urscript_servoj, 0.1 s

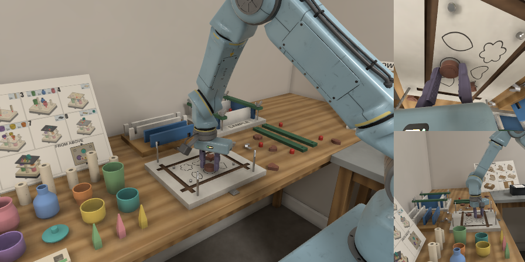R joints -23 42 -18 109 14 37 39, 541 88 837, 0 0 -100, 86 51 0, 32. Torso joints 498. Camera -42 525 1251, 75 -53 -39, -58 -82 -1
servoj([-0.4097, 0.7353, -0.3161, 1.9099, 0.2437, 0.6482, 0.6872])
rq_move(141)
set_torso([0.498])

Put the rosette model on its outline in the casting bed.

servoj([-0.4066, 0.7429, -0.3116, 1.9106, 0.2505, 0.6380, 0.6866])
rq_move(151)
